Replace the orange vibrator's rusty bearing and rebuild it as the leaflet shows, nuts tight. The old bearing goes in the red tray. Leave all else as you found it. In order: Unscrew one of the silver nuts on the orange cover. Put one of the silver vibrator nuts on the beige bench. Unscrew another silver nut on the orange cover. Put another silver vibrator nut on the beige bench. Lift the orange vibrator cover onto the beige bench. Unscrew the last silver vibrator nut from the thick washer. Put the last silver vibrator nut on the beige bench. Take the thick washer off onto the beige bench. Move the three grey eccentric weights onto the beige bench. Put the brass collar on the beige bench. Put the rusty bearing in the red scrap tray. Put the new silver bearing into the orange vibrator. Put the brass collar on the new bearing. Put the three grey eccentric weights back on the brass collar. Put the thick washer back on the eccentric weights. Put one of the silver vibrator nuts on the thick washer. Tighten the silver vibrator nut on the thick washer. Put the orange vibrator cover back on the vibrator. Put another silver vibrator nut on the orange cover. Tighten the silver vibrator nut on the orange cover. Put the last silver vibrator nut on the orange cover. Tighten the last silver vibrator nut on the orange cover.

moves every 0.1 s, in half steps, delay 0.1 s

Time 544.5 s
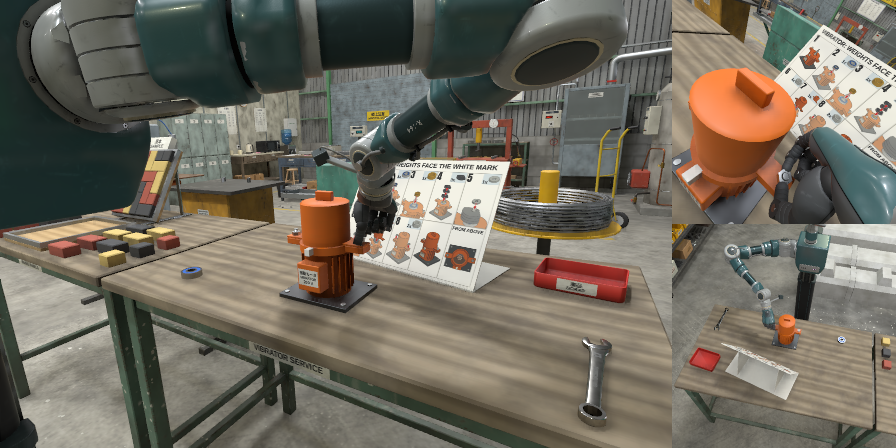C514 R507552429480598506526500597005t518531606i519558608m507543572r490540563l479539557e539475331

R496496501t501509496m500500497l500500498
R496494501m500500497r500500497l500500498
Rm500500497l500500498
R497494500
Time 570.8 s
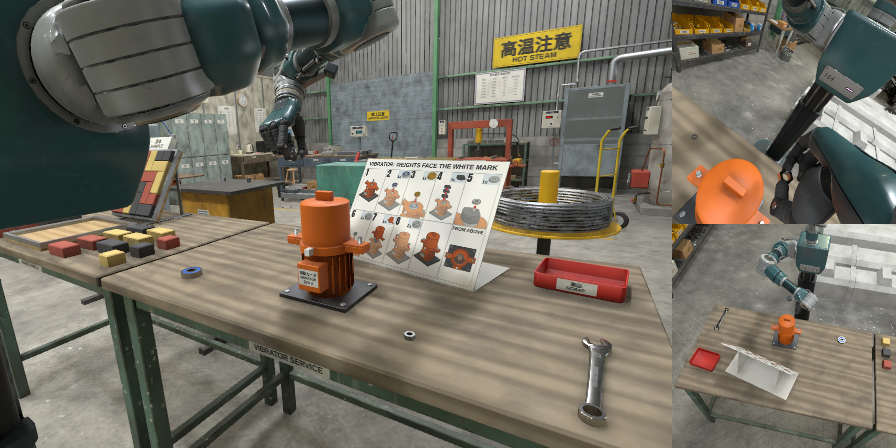C514 R477510439520598493462501408004t518533606i518559608m507545562r490542556l478542551e506453397

R540536409497470500500e543474443
R540554409497468500500e549500447
R544560414500468500500e550516448
R547562417500466500500e550520445
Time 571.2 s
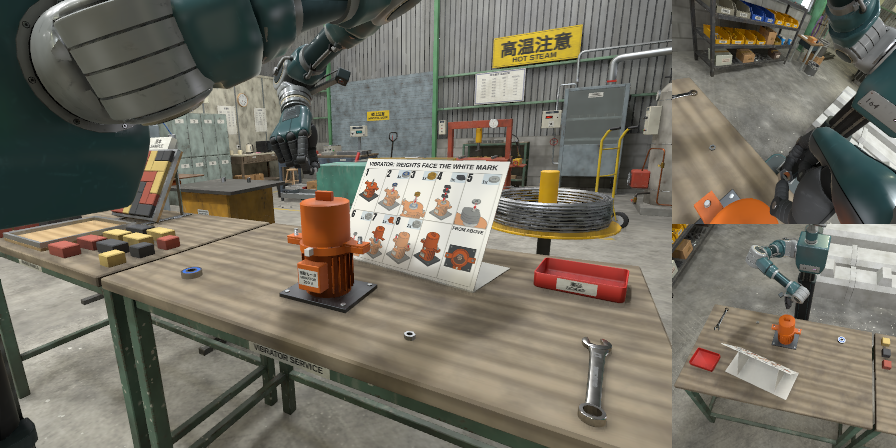C514 R486518420521598497483501401004t518533606i518559608m507545562r490542556l478542551e516446384

R551560418499466498500e546524446
R555562423499464498500e543524443
R559562427500464500500
R564562431500466500500
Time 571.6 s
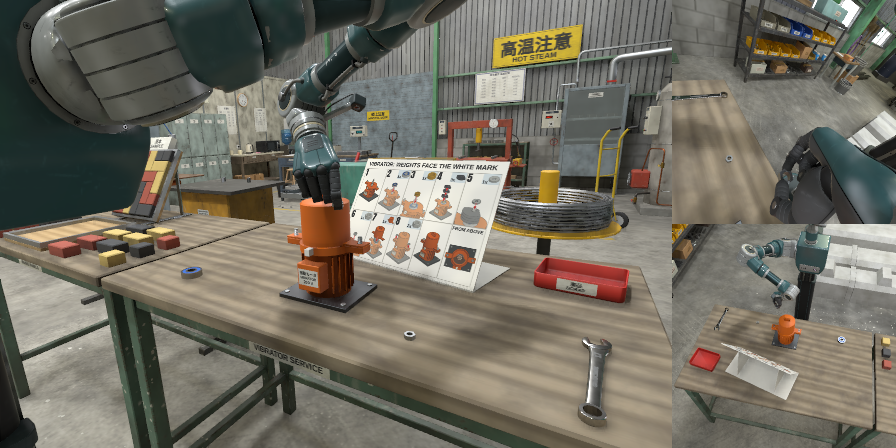C514 R498531404521598503509501400004t518533606i518559608m507545562r490542556l478542551e526451372

R568562435499466498500
R572560440499466498500
R576560444499466498500
R580560449500468497500e530542413
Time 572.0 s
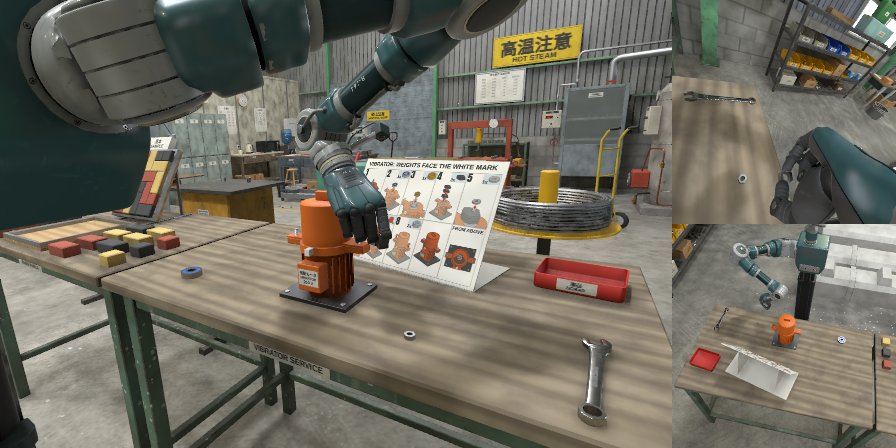C514 R513545390519598507534501406004t518533606i518559608m507545562r490542556l478542551e534458357

R583560452500470497500e528556401
R584562453500472500500e520572392
R582566454499474498500e511576392
R577572457500476497500e502570405
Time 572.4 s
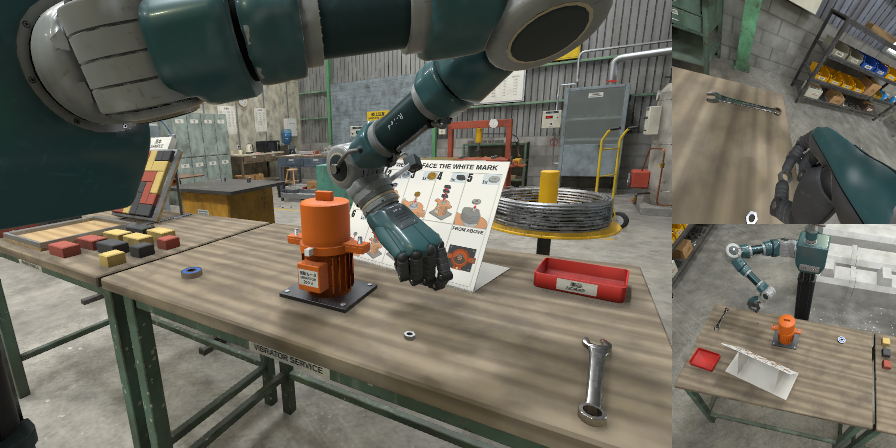C514 R531558380516598511554501416004t518533606i518559608m507545562r490542556l478542551e539469337

R568578462502480496500
R550582472500484497500e493552453
R532580482500488497500
R516562491
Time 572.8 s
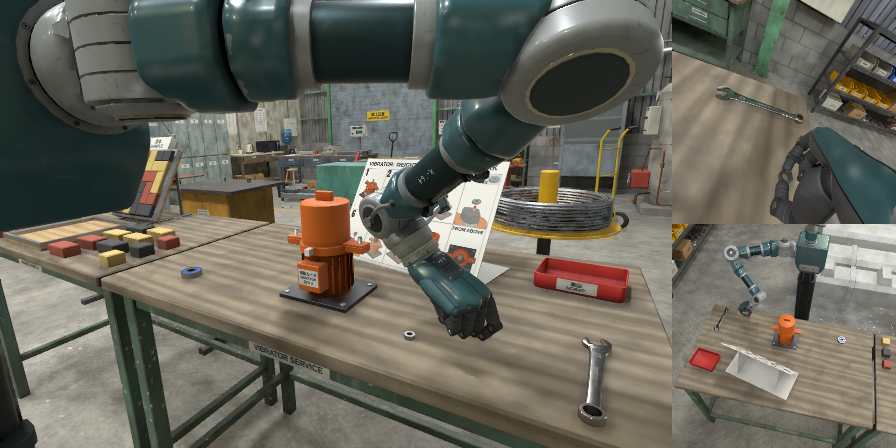C514 R543575373515598513565500424004t518533606i518559608m507545562r490542556l478542551e539482322

R504538499e498524501
R498518501e498520494
Re499506496
hold
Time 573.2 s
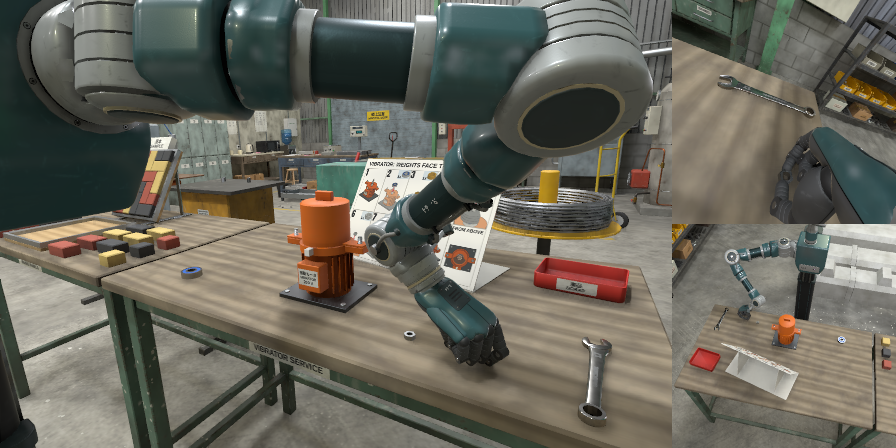C514 R545583372516598514566500425004t518533606i518559608m507545562r490542556l478542551e538488322

hold
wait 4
R498498501
hold
Rt499508496i502488493r500501499
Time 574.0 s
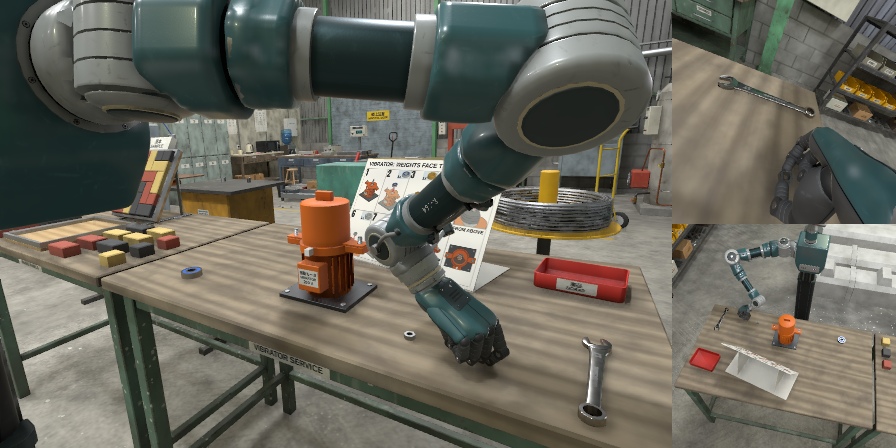C514 R545583373516598514566500425004t518533606i518559608m507545562r490542556l478542551e538488322

hold
hold
R497502500
R497504500
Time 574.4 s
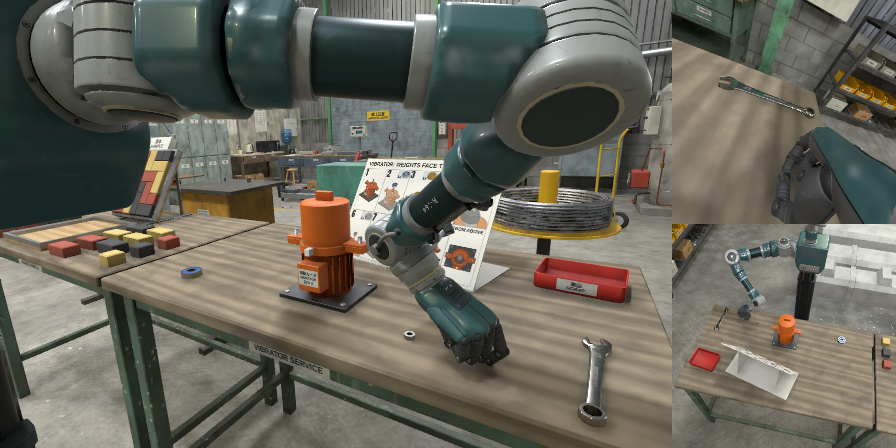C514 R545583373516598514566500425004t516533606i518559608m507545562r490543556l478542551e538488322

R496506498
R496506498
R497504500
R497498500
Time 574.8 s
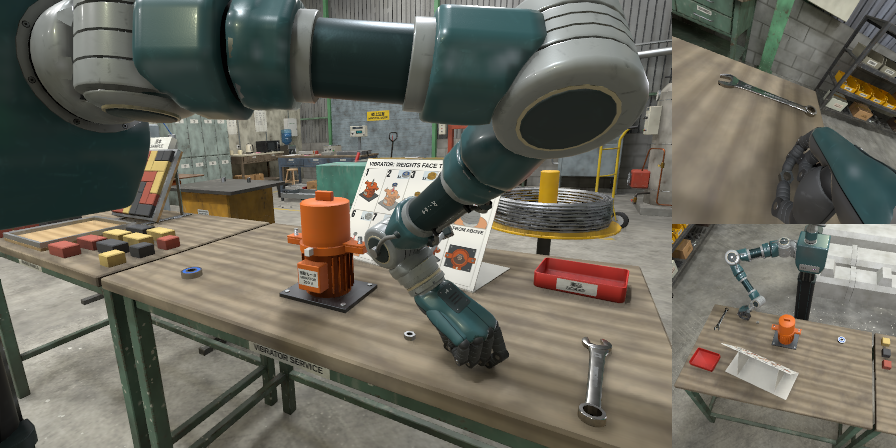C514 R545584373516598514566500425004t516533606i518559608m507545562r490543556l478542551e538488323

hold
hold
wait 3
Rt501505498i501493497
Rt500501499i500498499
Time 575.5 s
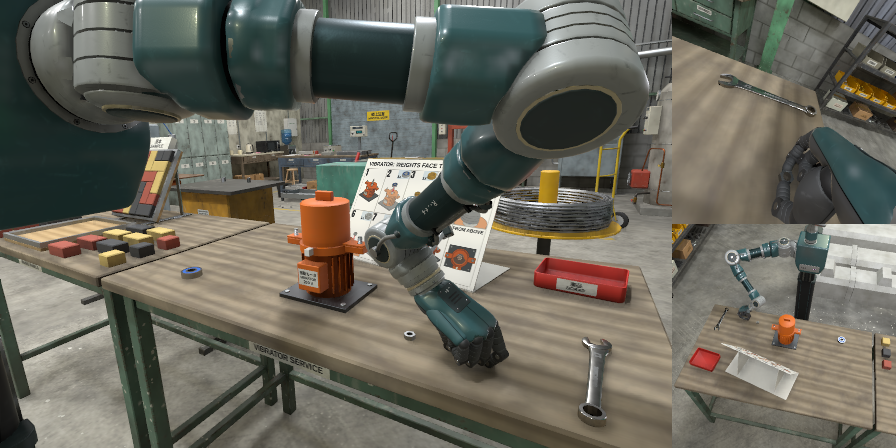C514 R545584373516598514566500425004t516533606i518559608m507545562r490543556l478542551e538488323

Rt500499500i500501500
R499500498t500498500
Rt500498500i500501500
Rt500497500i500502500
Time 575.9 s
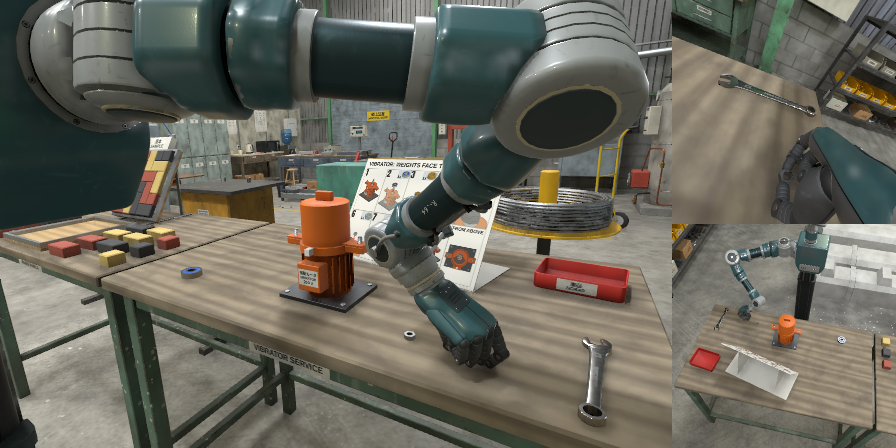C514 R545584373516598514566500425006t516532606i518561608m507545562r490543556l478542551e538488323

Rt500493500i499508499m500499503r500499502l500499501
Rt500492501i499509499m500499506r500498506l501497503
Rt501493501m500500507r500498506l501498505
Ri500501500m500500506r500498504
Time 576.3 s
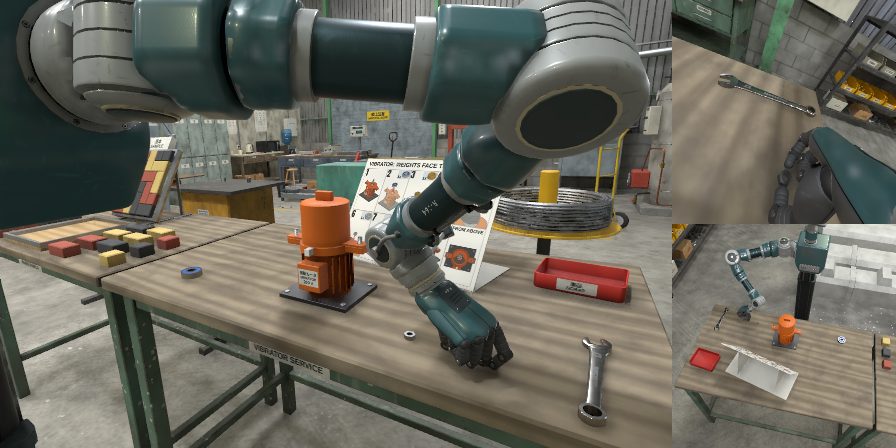C514 R545584372516598514566500425015t516526606i517568607m507544565r490541558l478540552e538488323

R497496500t500491500i499504501m499500505r500500504l500500502
R497484500t498488500i499508500m499500504l500500502
R496466501500500500500t499491500r500500502
R491442502t500498500r500500502l500500502
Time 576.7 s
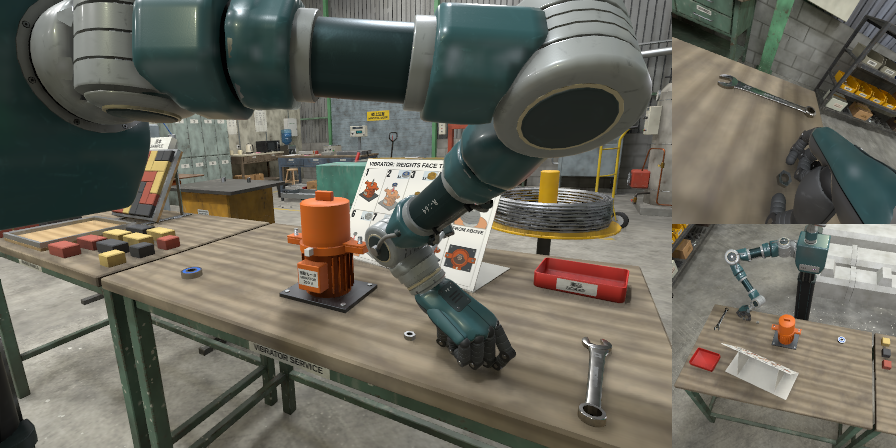C514 R545583372516598514566500425027t516516607i516574608m506543573r490540564l478539556e538488322

R484420506498498501500t500502499
R469406516498496501500l501500502
R453406525497494503500
R437414534495494504500
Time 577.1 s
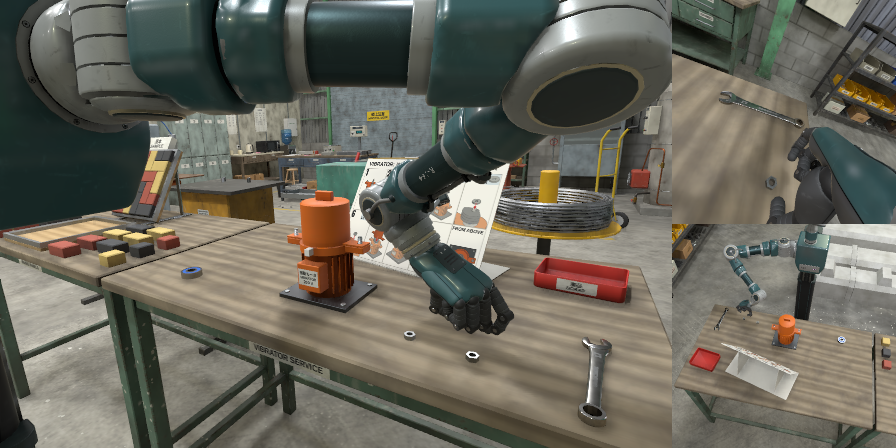C514 R542567374514598514567501426030t516516607i516578607m506544574r490540566l478539559e538483317

R425424539495492504500e508478549
R416436544495492504500e510478569
R412444551494490505500
R411448557494490505500e499444608
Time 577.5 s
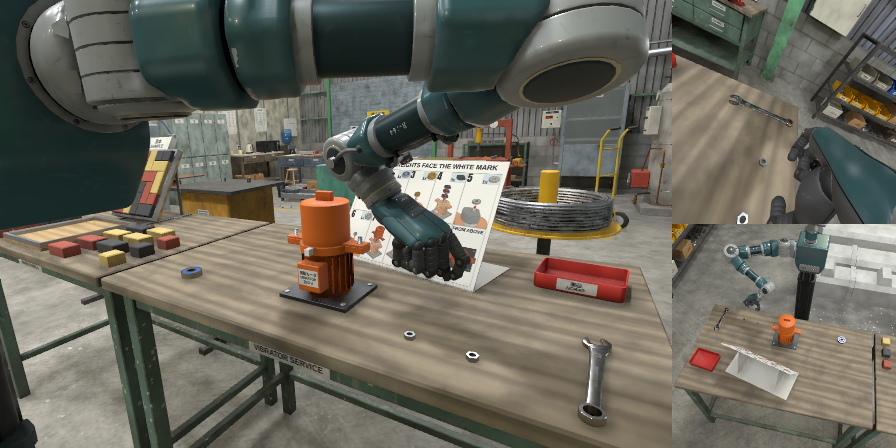C514 R527551382511599512571500430030t516516607i516578607m506544574r490540566l479539559e539478326

R415448561494490505500e487416618
R422446566494490505500e471404616
R427446572492490507500e457406609
R435446578494490505500e453418595
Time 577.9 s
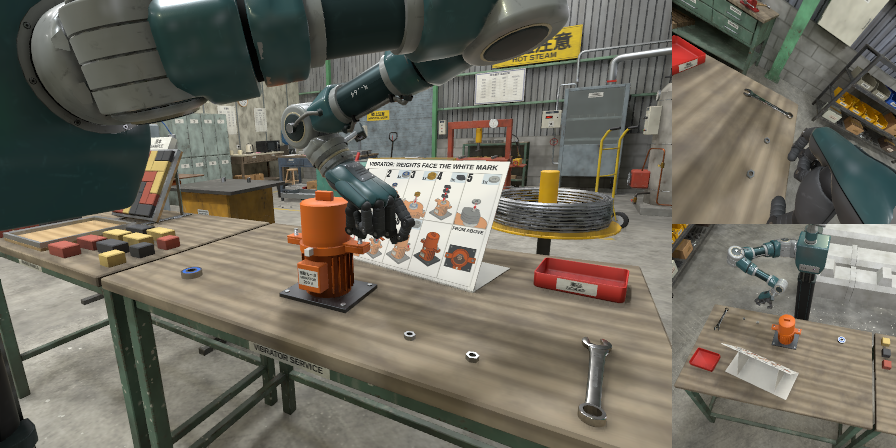C514 R510540395507599508576500436030t516516607i516578607m506544574r490540566l479539559e537464351

R443448584494490505500e446430584
R452448590494492505500e445444574
R457448594495492504500e445454567
R461452595495492504500e439456564
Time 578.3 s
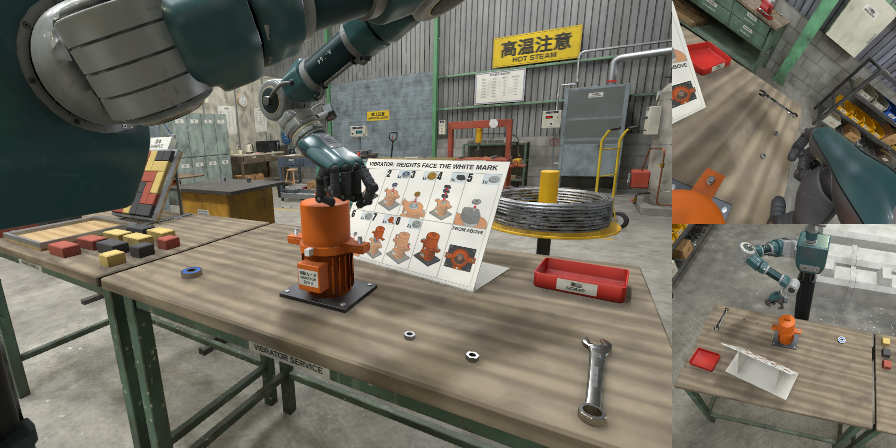C514 R499529412503600504581500441030t516516607i516578607m506544574r490540566l479539559e525448371

R465458594495492504500e441466560
R469470589497494503500e450486555
R474484573500496503500e453492547
R481502546e462492533
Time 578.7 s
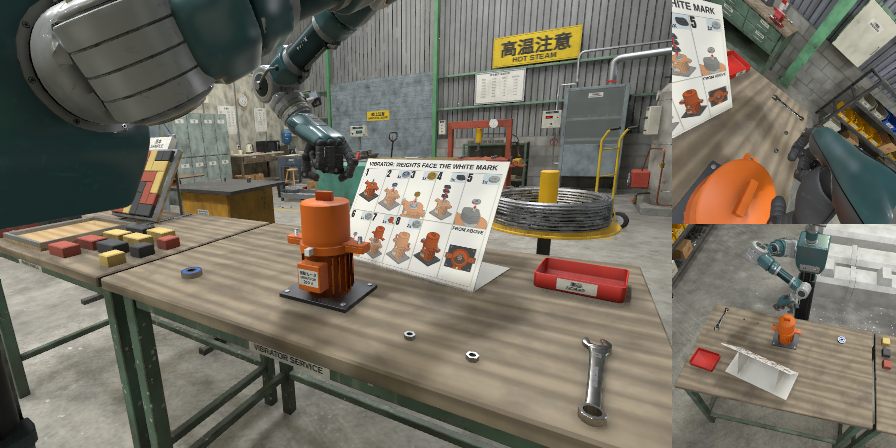C514 R492520432500600500583500445030t516516607i516578607m506544574r490540566l479539559e513442384

R490510522502498499500e477496520
R495508507e491502511
Re498502504
hold
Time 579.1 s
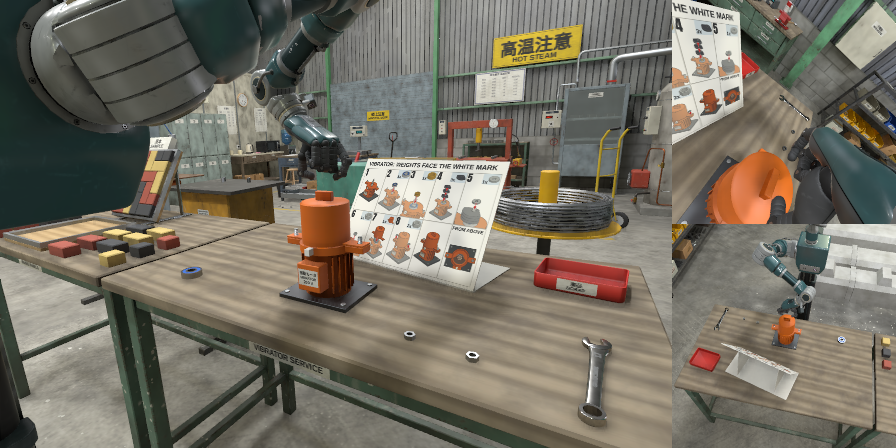C514 R489521439500600500584500446030t516516607i516578607m506544574r490540566l479539559e507441389

hold
hold
R497504500
R497510500
R497522500
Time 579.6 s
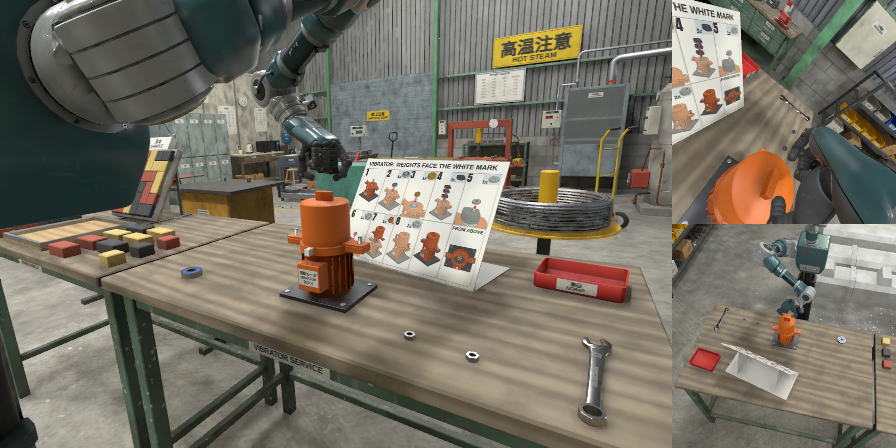C514 R490522439500600500584500446030t516516607i516578607m506544574r490540566l479539559e507441389

R496530498
R496534498
R496532498
R497524500
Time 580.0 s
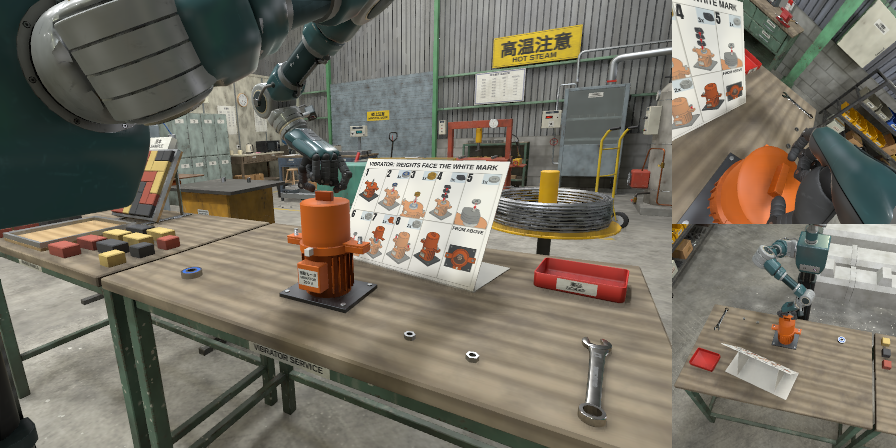C514 R489528439500600500584500446030t516516607i516578607m506544574r490540566l479539559e508444391

R497514500
R497506500
hold
hold
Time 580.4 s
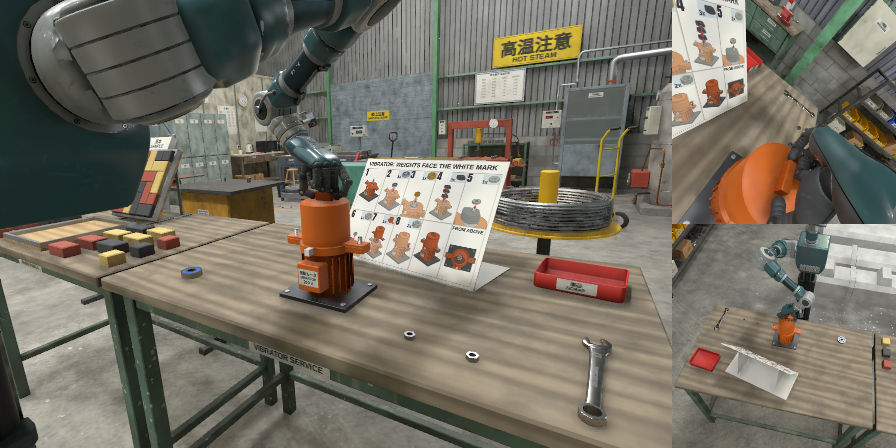C514 R489531439500600500584500446030t516516607i516578607m506544574r490540566l479539559e508446392

Rt500502499i500497500
Rt501505499i501495500
Rt501505500
Rt501504500i501495500
Rt500498500i500495500
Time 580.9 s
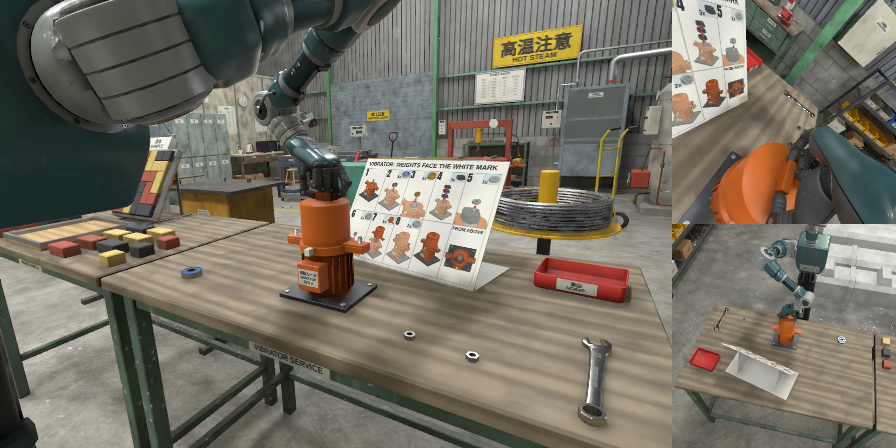C514 R489531439500600500584500446024t516520606i517573607m506544574r490540566l479539559e508446392

Rt500501500i500498500
Rt500508498i501492497m500500498r500500498l500500498
Rt501516496i502487495m501500497r500500497
Rt502517495i503485494m501500497r500500497l501500497
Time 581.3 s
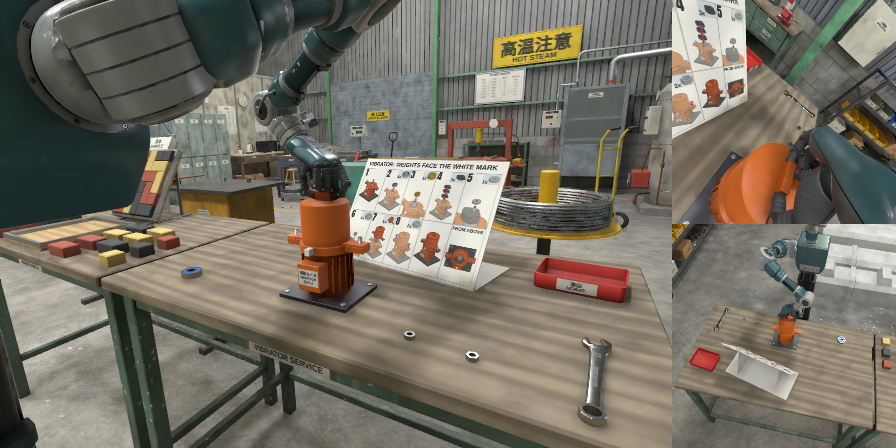C514 R490531439500600500584500446022t516520607i517571607m506544573r490540566l479539559e508446392

R497492497t502518495i503483493m500500497r500500497
R499484498t502519494m500500497r500500497l501501498
R497470500m500500497r500500497l500500498
R496454498m500500497r500500497l500500498
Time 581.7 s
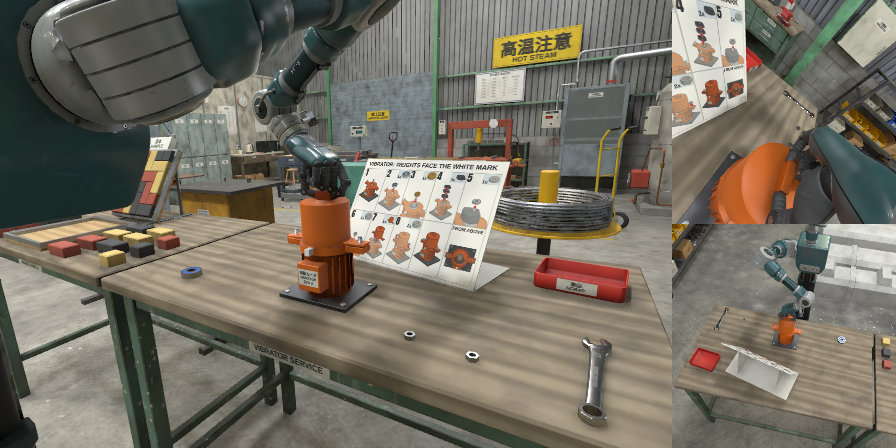C514 R490530439500600500584500446021t517521607i517571608m506544569r490540562l479539556e508445392

R496438498
R497432500i503483492m500500497r500501497l500501498
R497438500
R497448500e494474487
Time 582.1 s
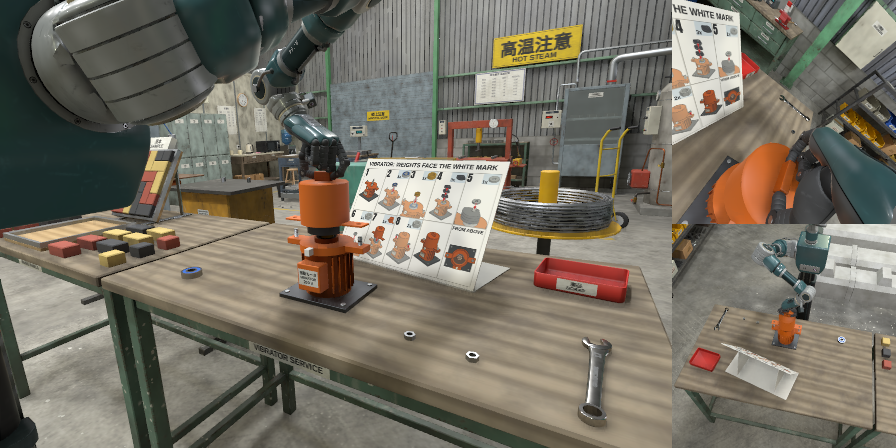C514 R489519439500600500584500446021t517521607i517571608m506544566r490540559l479540553e508440388

R496464498m500501498r500501499l500501499e495482491
R496476498e496490495
Re499498498
R497494500r499501499l500501499
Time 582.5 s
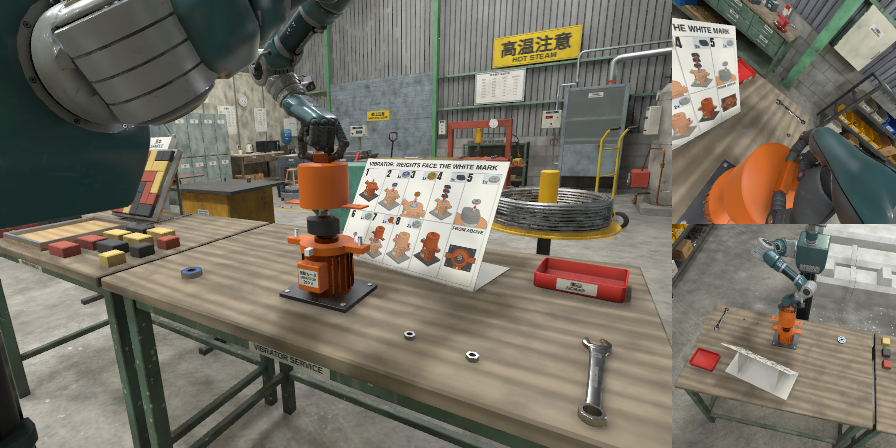C514 R489511439500600500584500446022t517521607i517571608m506545563r490542557l478541552e507436386

hold
hold
hold
hold
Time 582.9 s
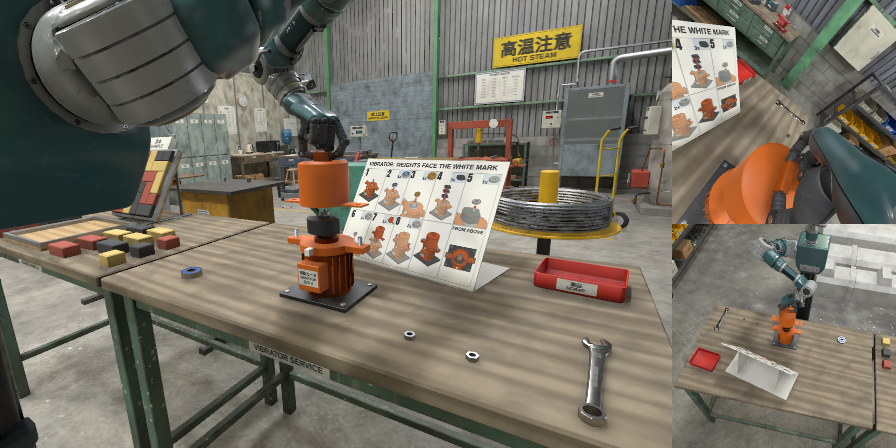C514 R490511439500600500584500446022t517521607i517571608m506545563r490542556l478542551e507436386

R496498498
hold
R496498498
hold
hold
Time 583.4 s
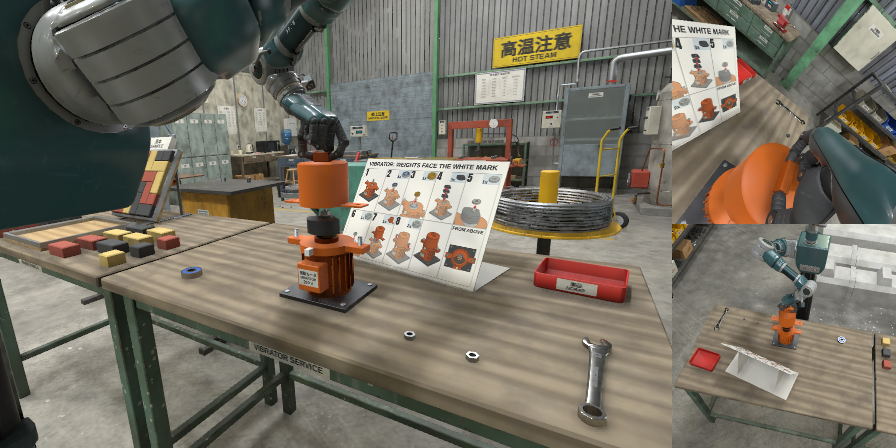C514 R489511439500600500584500446022t517521607i517571608m506545563r490542556l478542551e507436386

R496488498
R496480501
R492472512500496500500
R487470527500490500500
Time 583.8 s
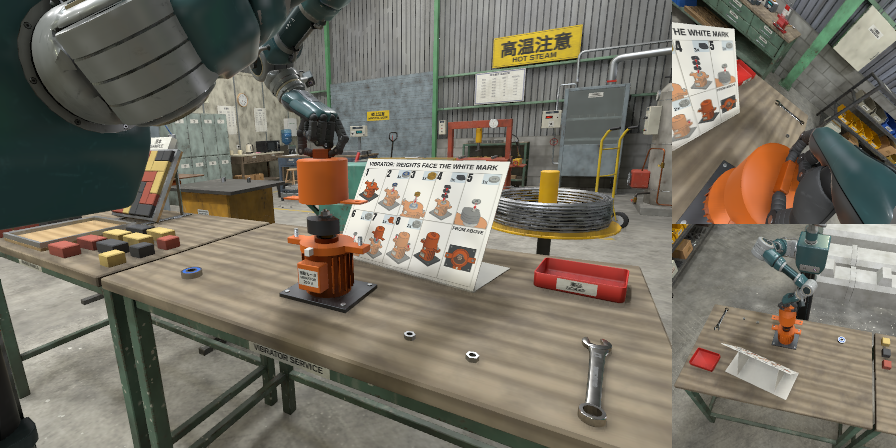C514 R489509439500600500584500446022t517521607i517571608m506545563r490542556l478542551e507435386

R481478546500482500500
R475492556500474500500
R473506561500470500500
R475514559502468499500
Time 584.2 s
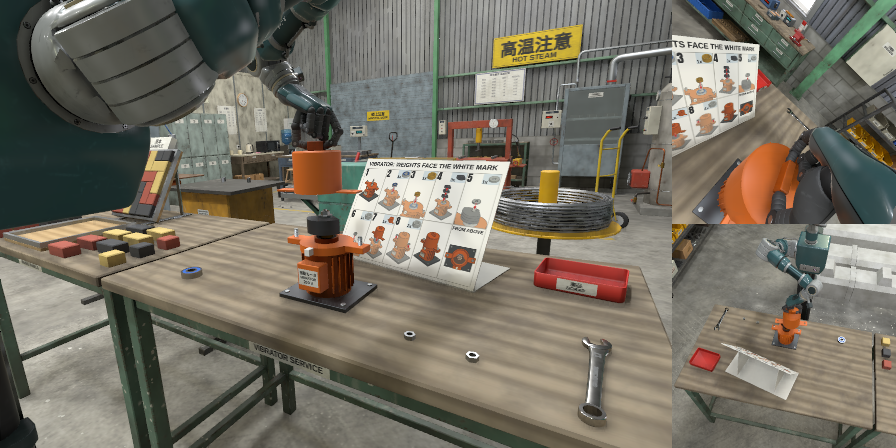C514 R486506449500600500591500459022t517521607i517571608m506545563r490542556l478542551e502435390

R478516554502468499500
R480518550501468502500
R480518547501466502500
R480518544502466499500
